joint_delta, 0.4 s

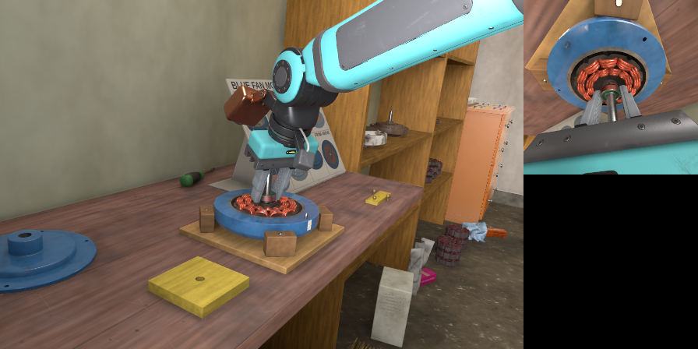R joints 26 -11 122 0 47 0, 549 -241 77, 34 -17 -92, 45 90 0, 33. Camera 182 353 297, 52 -81 -26, -83 -55 7

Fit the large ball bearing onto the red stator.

R500501498500507497525
